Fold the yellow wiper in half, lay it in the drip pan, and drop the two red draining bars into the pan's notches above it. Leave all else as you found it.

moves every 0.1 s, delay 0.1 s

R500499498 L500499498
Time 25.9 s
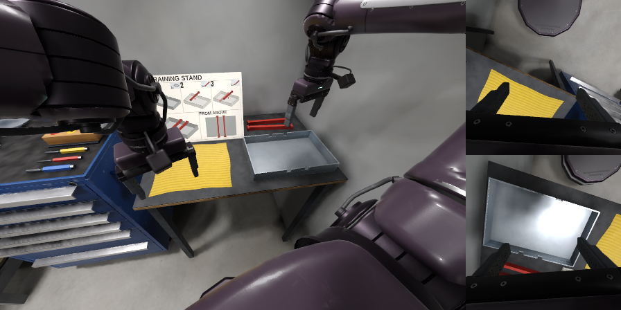C545 R557573362500600500414500450110e586498292 L464577301500600500414500450110e434484227

R500498498 L500498498
R499495499e499496502 L499495499e501496502
R499490499e499491502 L499491499e500492503
R500486498e499487502 L500488499e500488503
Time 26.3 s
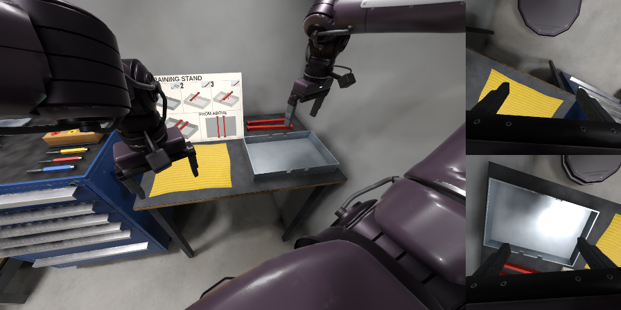C545 R556573362500600500414500450110e586499292 L464577301500600500414500450110e434485227

R500483498e499484502 L500484498e501484502
R500480498e498481502 L500480498e501481502
R499476499e497479502 L499476498e501480501
R499474499e496478501 L499474498e501479500
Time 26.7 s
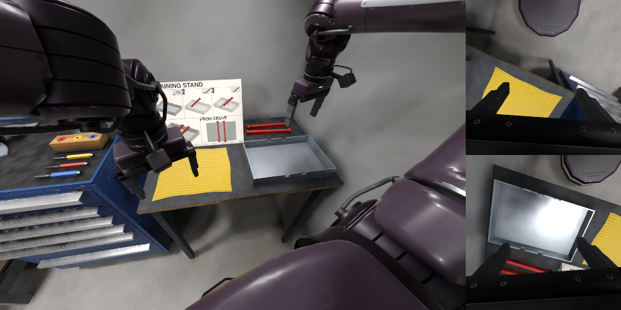C545 R557573362500600500414500450110e586499292 L464577301500600500414500450110e434485227

R500476498e497478501 L499476499e502479501
R500477498e498479502 L500478499e502480502
R500478498e498480502 L500479499e501480502
R499480498e499481502 L500480498e500481502
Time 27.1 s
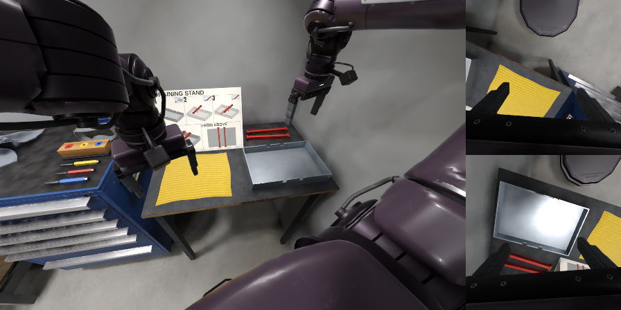C545 R557571362500600500414500450110e585499292 L464576301500600500414500450110e434485226

R499480498e499481502 L500480498e501481502
R500480498e499481502 L500481498e501481503
R500479498e498480502 L499479499e501480502
R499479498e498480502 L499480498e501480502
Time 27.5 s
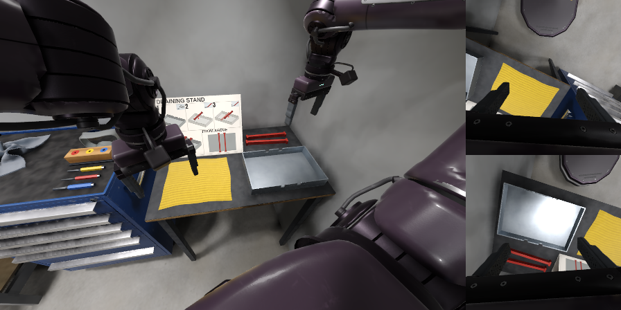C545 R557572362500600500414500450110e585499292 L464576301500600500414500450110e434485226

R499480499e499480503 L500480498e500481503
R500479499e499480503 L500479498e500480503
R500477498e498479502 L499478499e501479502
R500478498e499479502 L499479499e501480502
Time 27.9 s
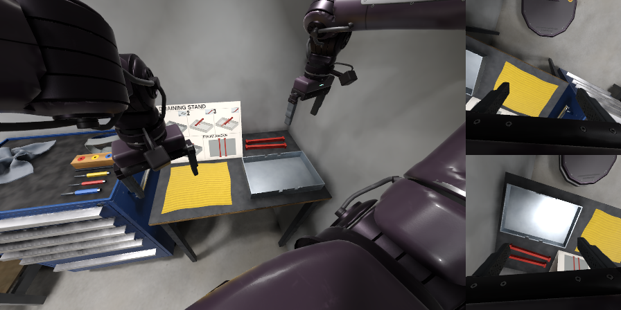C545 R557572362500600500414500450110e585498292 L464576301500600500414500450110e434484226

R499478498e498479502 L500479498e501480502
R499479498e499480502 L500479498e501480502
R500479498e499480502 L500479498e501480502
R500480498e499480502 L499480498e501480503
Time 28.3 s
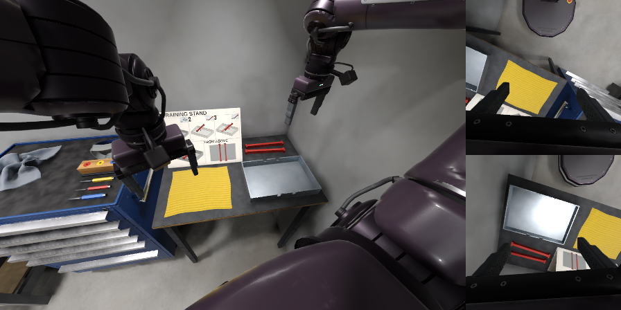C545 R556572362500600500414500450110e585499292 L464576301500600500414500450110e434485226

R500479498e499480502 L499480498e501480503
R499477498e498479502 L500478498e501480502
R499478498e498479502 L500478498e501480502
R500479498e498479502 L499478499e501480502
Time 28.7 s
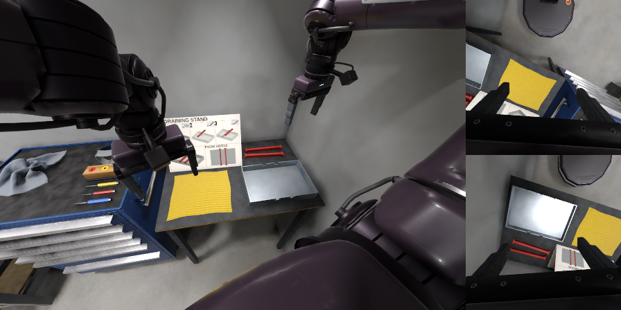C545 R556572362500600500414500450110e585499291 L464575301500600500414500450110e434485226

R500479498e498480502 L499479499e501480503
R499479499e499480503 L500480498e501480503
R499478498e499480503 L500480498e501480503
R500479498e499480502 L500480498e501480503
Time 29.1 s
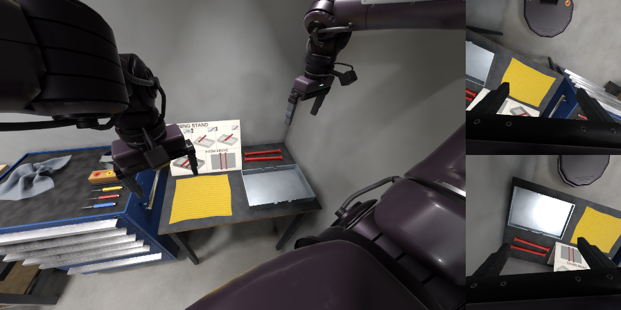C545 R556572362500600500414500450110e585499292 L464576301500600500414500450110e434485226

R500480498e499480502 L499480498e500480503
R500483498e500481503 L499483498e500481504
R499487498e500485504 L500487498e500484505
R499491498e500491503 L500492498e501490504
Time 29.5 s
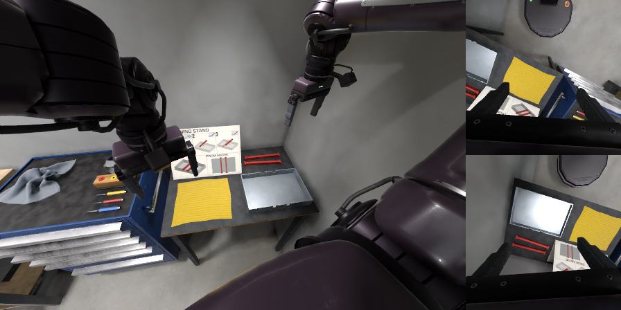C545 R557573362500600500414500450110e585499292 L464577301500600500414500450110e434485226

Re499496502 L499496498
L499498498
hold
hold
B501501499
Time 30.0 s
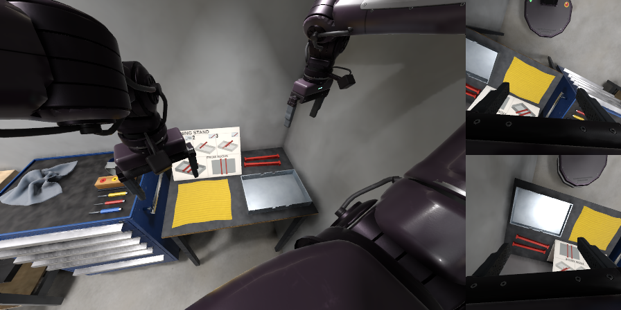C545 R556574362500600500414500450110e586498292 L464578301500600500414500450110e434484227

B507504492
B517508480
B527513469
B536516460
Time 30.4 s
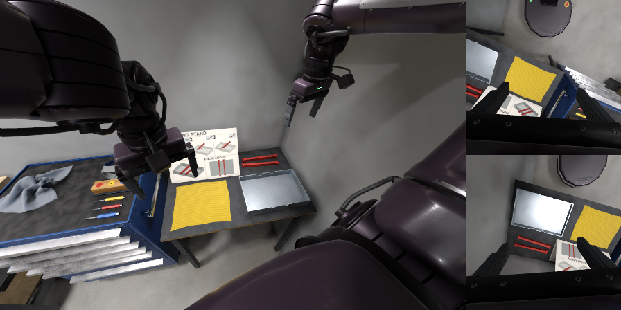C545 R556573363500600500414500450110e584499294 L463577301499600500413500450110e433485227

B542519453
B544520450
B544520450
B541519453
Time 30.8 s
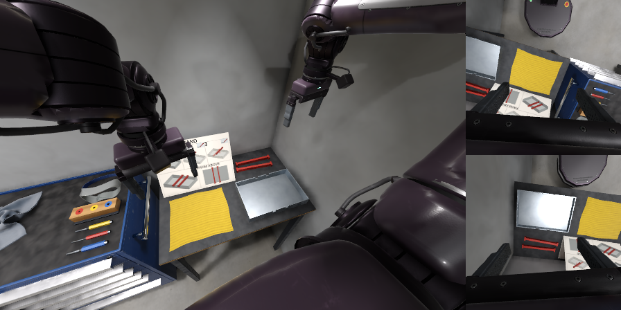C545 R556574363500600500414500450110e586498292 L464578301500600500414500450110e434484227

B535516460
B527512469
B517508480
hold
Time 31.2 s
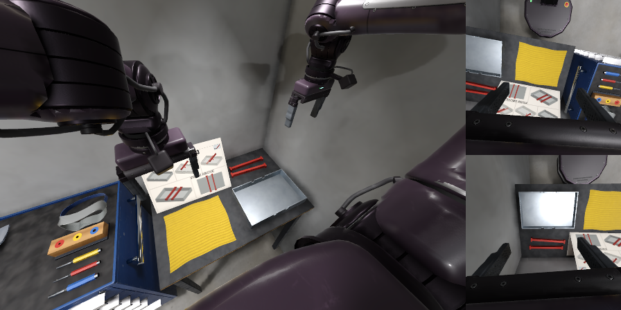C545 R557574362500600500414500450110e588498291 L465577300500600500414500450110e436484224

hold
hold
hold
hold
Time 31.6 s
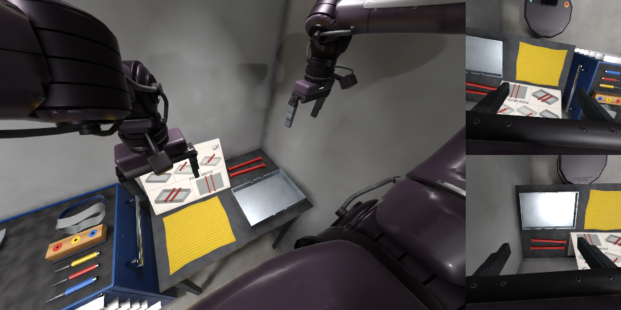C545 R557573362500600500414500450110e586499291 L465577300500600500414500450110e434484226

hold
hold
hold
hold
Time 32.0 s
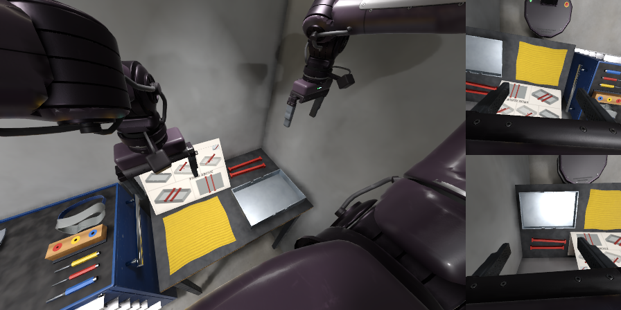C545 R556574362500600500414500450110e586498292 L464578301500600500414500450110e434484226

hold
R500499497
R499501499 L499500499
R499504501500500501500
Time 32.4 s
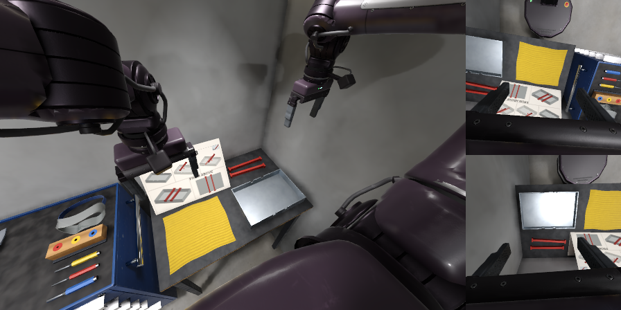C545 R556574362500600500414500450110e586499292 L464577301500600500414500450110e433484227

R499508503
R501511503501500502500
R501514503501499503500
R501518504501499503500
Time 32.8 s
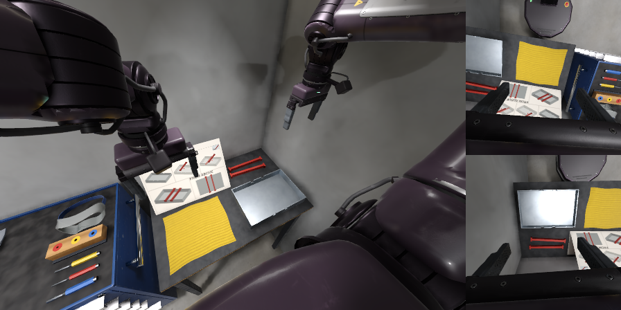C545 R557578364497600500414498449110e588501293 L464578301500600500414500450110e434484227

R500522505501500504500e512518511 L500499497
R498525506502500505500e515522511
R496528507502500505500e514523510
R495531506502501506500e514525511
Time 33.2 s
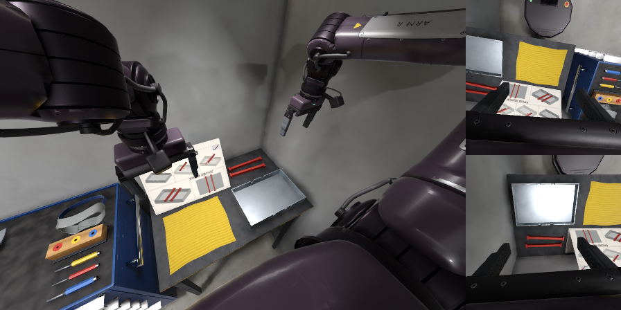C545 R556589367491600502414493449110e593508297 L464577301500600500414500450110e434484227

R493534506502501507500e516529510
R491536506503501508500e516532509
R488539505503502508500e515535508
R485540504503504509500e514538508
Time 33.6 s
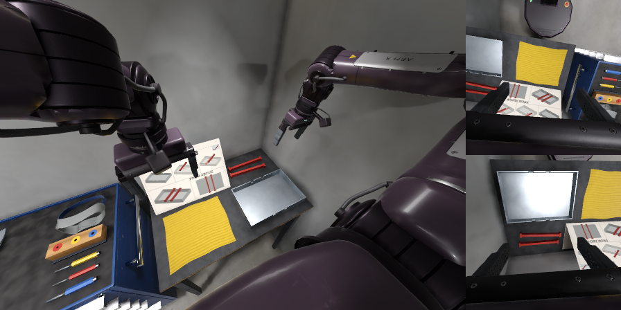C545 R553605371480598505415485450110e600520300 L464578301500600500414500450110e434484226

R482541503503505510500e514541506
R479542502504505510500e512543504
R477542501504506510500e510546502
R474540500504508511500e509548499
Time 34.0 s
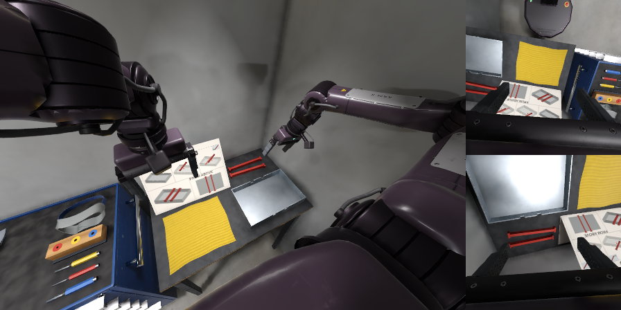C545 R544624373466594511414475455110e606538303 L464578301500600500414500450110e433484226

R472538500504510511500e507550495
R471535502505511511500e503552494
R472532505506513511500e500554491
R473528509507515510500e496554489
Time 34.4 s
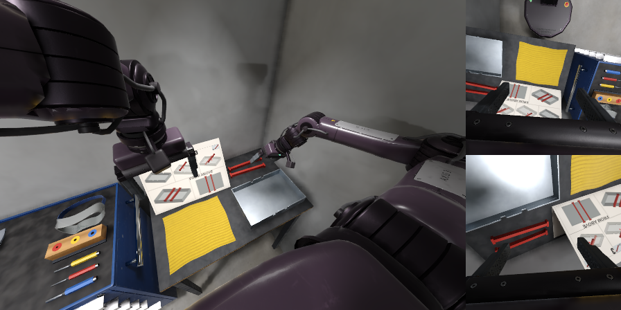C545 R532640375454586523414462467110e609560302 L464577301500600500414500450110e433484226

R475525513508517508500e492553488
R478522515508519507500e488551487
R482520516507521506500e484551485
R486519513506523504500e480549484
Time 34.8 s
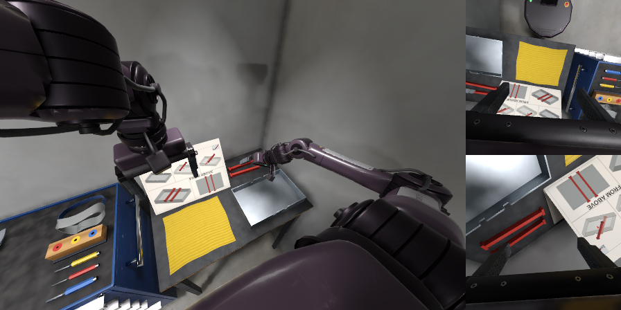C545 R522652381453576544412454486110e606583296 L464578301500600500414500450110e433484226

R488519509504524503500e476546484
R490520503501524502500e473543484
R491521497498523501500e470540484
R491521491495523501500e467536483
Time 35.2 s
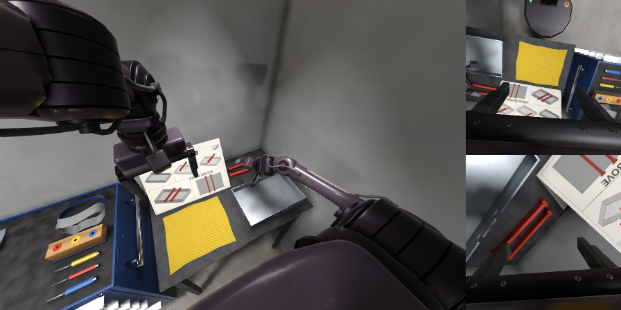C545 R517661385469573561415450516110e596603289 L464577301500600500414500450110e434484227

R489522484492522501500e465532483
R488522478490521500500e465529483
R486521473489519500500e464526484
R484519468487517500500e465521484
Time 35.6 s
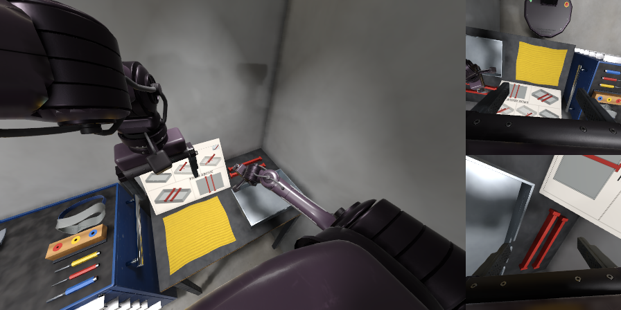C545 R512672377488581557426454549110e582617281 L464578301500600500414500450110e434484227

R482517465486516500500e465517486
R480515463485514501500e466514486
R479512461485512501500e467512487
R479509461485511500500e469509488
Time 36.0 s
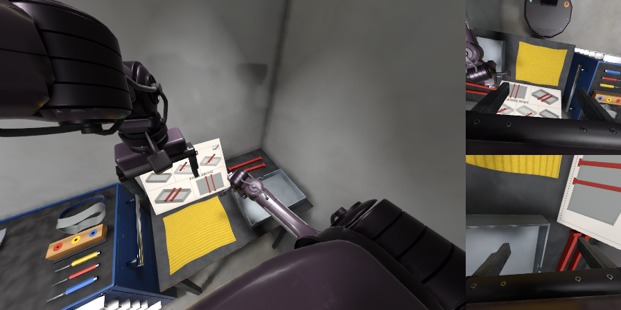C545 R504679362498592539441467574110e567625274 L464578301500600500414500450110e434484227

R478506462485509500500
R478503464486507501500
R480501467488506501500
R482499470489505501500
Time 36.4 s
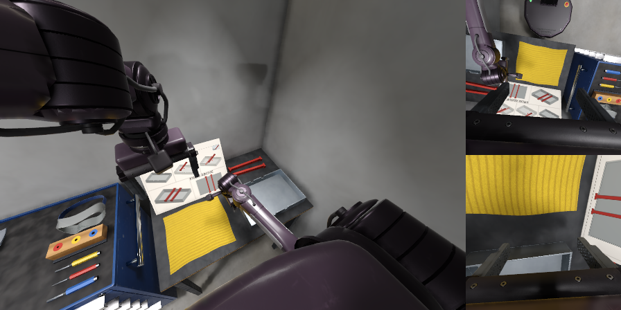C545 R495682346501598518451485586110e555629268 L464578301500600500414500450110e434484227

R484498473490504501500
R487498477491503501500
R490498482493502501500
R493498487495502500500
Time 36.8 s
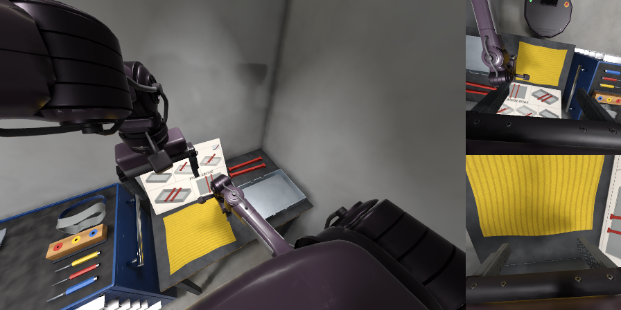C545 R488681336500600504456497590110e547629264 L464578301500600500414500450110e434484227

R495498492497501500500
hold
hold
hold
hold
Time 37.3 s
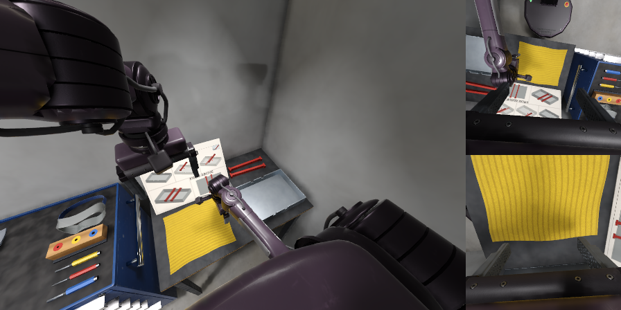C545 R487681333500600500458500591110e545629263 L464578301500600500414500450110e434484227

R500499498
hold
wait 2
L495517499500494500495
L489535500500487500490
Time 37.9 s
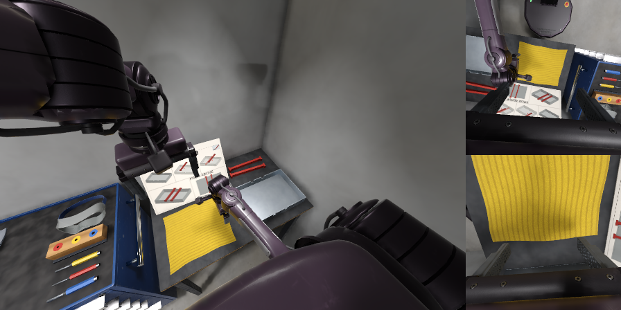C545 R487681333500600500458500591110e545629263 L464578301500600500414500450110e434484227

L485544501500483500500
L484545502500483500484
L484546501500483500500
L485546501501482500495
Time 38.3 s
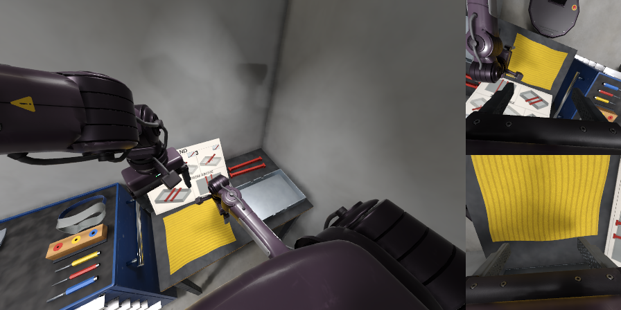C545 R487681333500600500458500591110e545629263 L458596302500600499427499431094e429490237

R501500498 L486546500501482500500
R501500498500500500497 L486546500501482500495
R501500499 L485546501500482500500e480533526
R500500499500500500495 L484546502500483500494e470544526
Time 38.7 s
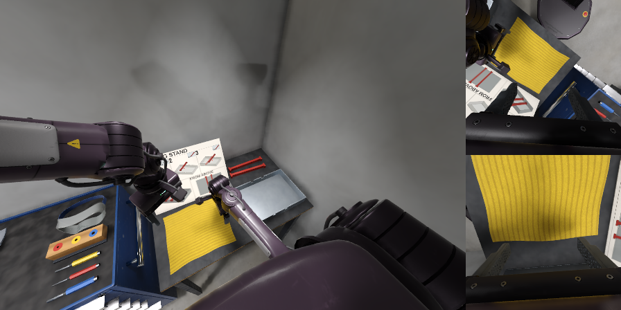C545 R487681333500600500457500591110e545629263 L453614303500600500446500416084e423499248

R499501499 L484546502501483500500e466550522
R499501499 L484546501501482501495e468554517
L485546500500482501500e473555513
R501500499500500500496 L485547500500483500494e481548510
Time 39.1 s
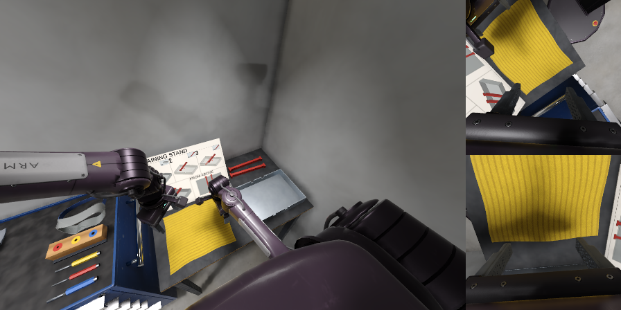C545 R487682333500600500457500591105e545629263 L445637304500600500474500404073e409520257

R502501499 L486546501501483500500e486544507
R501502499 L485546501501482501495e489545505
R501502499 L485546502501482500500e489547501
R500501499500500500491 L486546502501483500495e493546500
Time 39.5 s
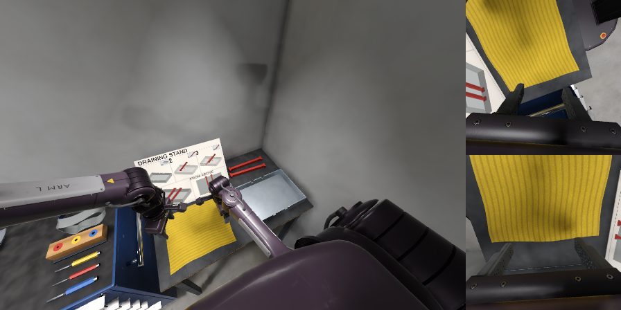C545 R487682333500600500458500591101e545629263 L438658305500600499501499400062e402541260

R500503499 L487547501500483500500e499543501
R500505499500500500479 L489545501500483500496e503537501
R501510499 L493538501501485500500e503533499
R501514499500500500473 L496531500501488500500e502533496
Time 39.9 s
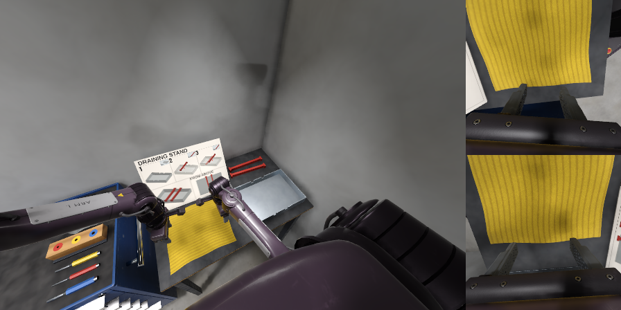C545 R487684333500600500458500591078e546629263 L432679306500600499527499404053e401560260

R501517499 L498525499501491501500e502531495
R500516499 L499519499500493501500e503526495
R500509499 L500510499500496500500
L500503499501499500497
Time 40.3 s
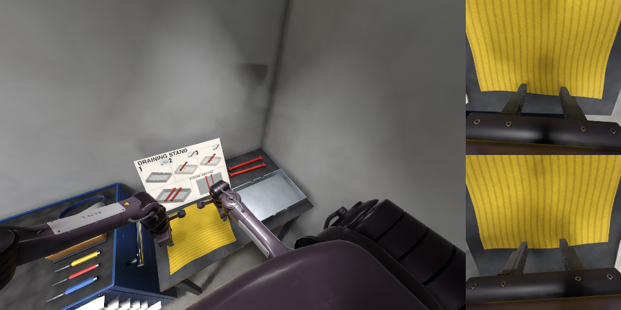C545 R487691333500600499458501591051e545629263 L431691306500600499541499409053e401573258

L501499499501500500497
hold
L500499500500500500497
hold
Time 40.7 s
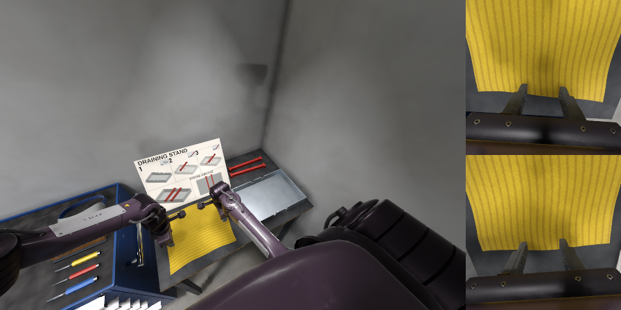C545 R487692333500600499458501591051e545629263 L431692306500600500543500410050e401574257

L501499499
hold
hold
hold
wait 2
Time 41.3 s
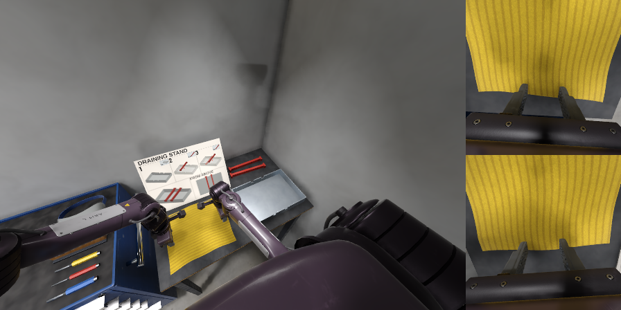C545 R487692333500600499458501591051e545629263 L431692306500600500543500409050e401573258

L500499498
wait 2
L501499499
hold
R501501499 L501500500
R501509499501501500500 L500508501500501500500
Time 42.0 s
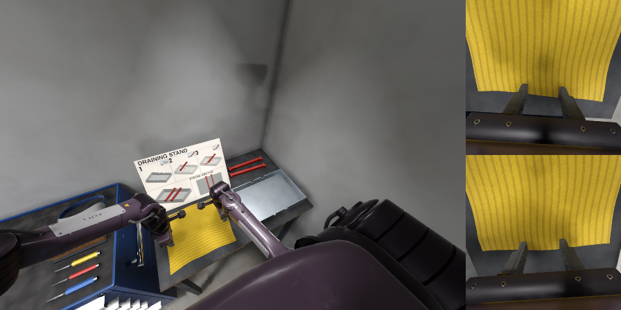C545 R487692333500600499458501591051e545629263 L431692306500600500543500409050e401573257

R501516499 L499516501
R501518499 L500518500
R500515499500500501500 L500514500
R500508499 L500508499
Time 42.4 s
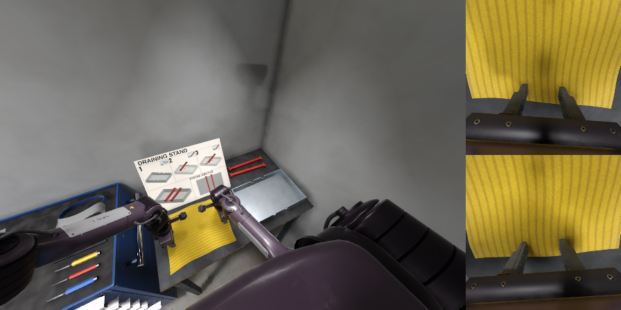C545 R487699333500600500458500591051e545629263 L431698306500600500542500409050e404577258

hold
hold
hold
R500504499500500500490 L500502499500500500490
R500504499500500500490 L500502499500500500490
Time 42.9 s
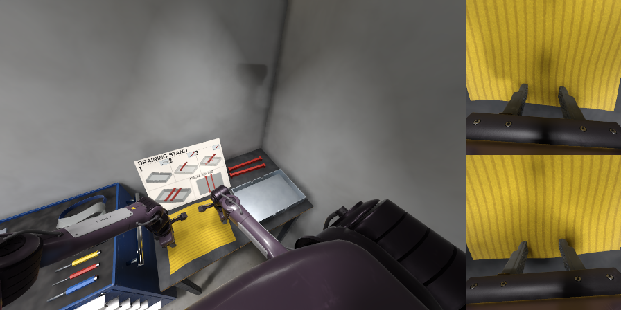C545 R487699333500600500458500591051e544629264 L430699307500600500542500409050e404578259

R500504499500500500490 L500502499500500500490
R501504499500500500490
R501504499500500501490
R501504499500500501490 L500502498500500500490
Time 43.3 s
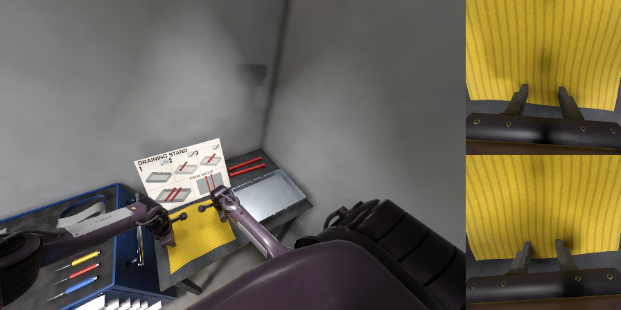C545 R487699334500600500458500591039e544629265 L430699307500600500542500409042e405578260

R501504499500500500490 L500502498500500500490
R501504499501500500490 L500502499499500500490
R501504499501500500490 L499502499499500500490
R501504499500500500490 L500502498500500500490
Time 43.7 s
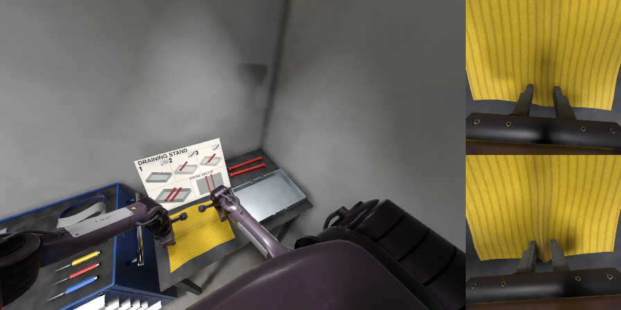C545 R487699333500600500459500591022e544629265 L431699307500600500542500409031e405578260

R500504500500500501491 L500502498500500500490
R500504500500500501493 L500502498500500500490
R501504500500500500495 L500502498500500500490
L500502498499500500493
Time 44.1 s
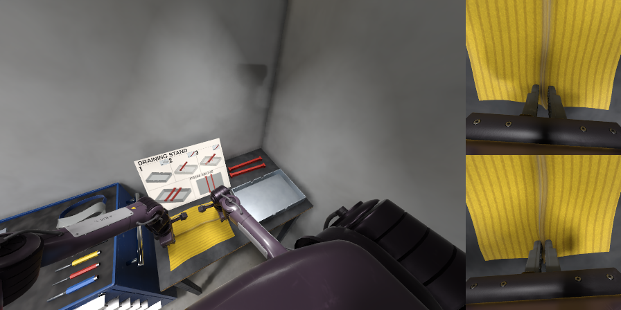C545 R487699333500600500459500591005e544629264 L430699308500600500541500409013e405578260

L500502499499500500495
L500502499500500500500
hold
hold
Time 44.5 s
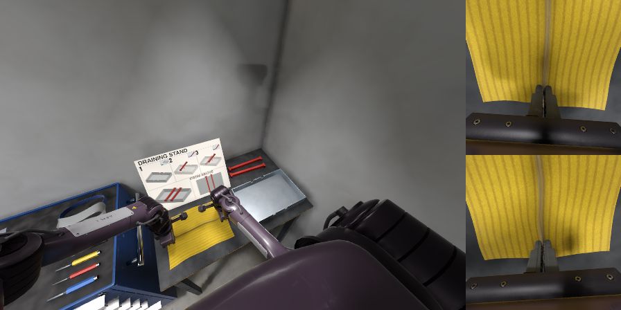C545 R487699333500600500459500591003e544629265 L431699307500600500541500409002e405578260

hold
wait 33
R500490499 L501489499
R499476499501500501500 L502475500
R499464499504500502500 L502463501503500501500
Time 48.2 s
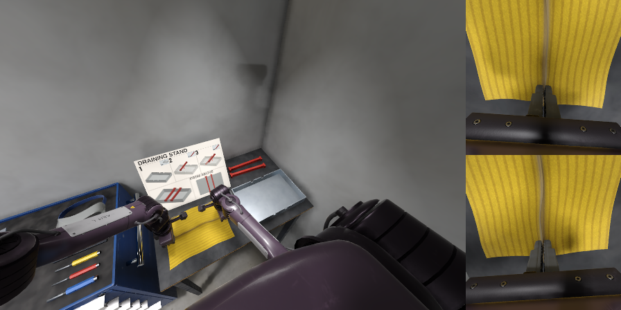C545 R487696333500600500459500591003e545629263 L431696307500600500541500409002e404577259

R501459497506500502500 L502458498506500503500
R501456497507500503500 L501455497508500504500
R500455498507500503500 L501455498507500503500
R500455500507500503500 L500456500507500503500
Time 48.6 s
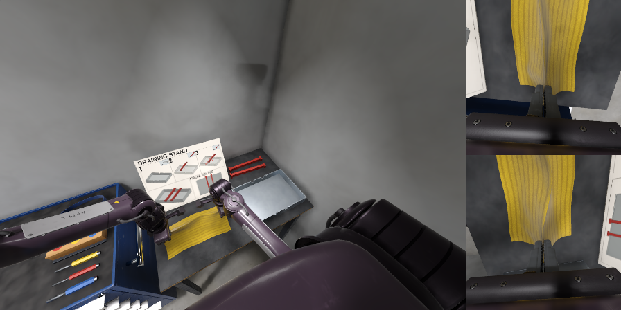C545 R487678332496599509459490591003e550629261 L432677307496599509541510409002e396566255

R500458500507500503500 L499458500507500503500
R500462500506500503500 L500461500506500503500
R500468499505500503500 L501468499505500503500
R501481499 L501482498
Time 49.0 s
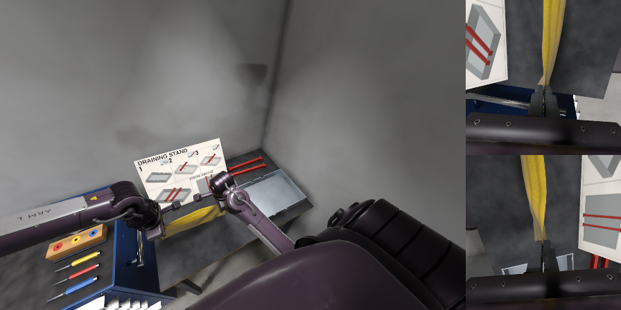C545 R487660332491598519460479589002e556629261 L431659307491598519540521411002e391555250

R501494499501500500500
hold
L500500500
hold
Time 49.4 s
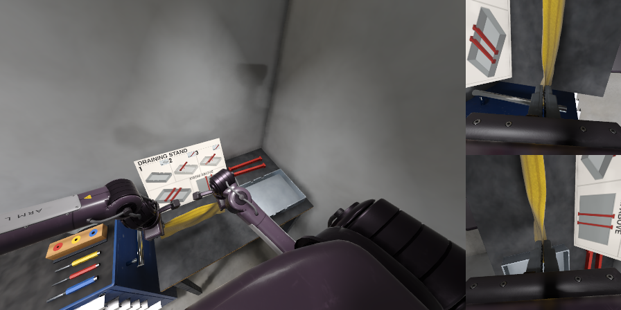C545 R487657332490597521460477589002e557629262 L431657307490597520540522411002e390553249

hold
hold
hold
hold
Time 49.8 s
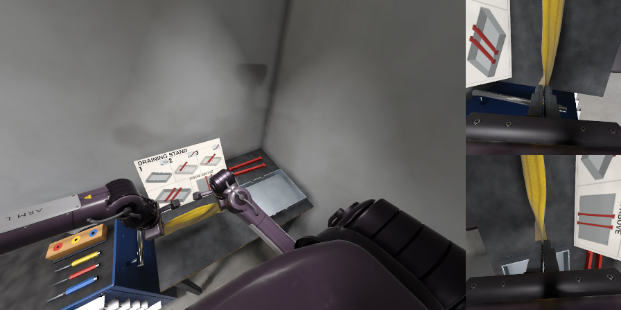C545 R487657332490597521460477589002e557629262 L431657307490597520540522411002e390553249

hold
hold
hold
hold
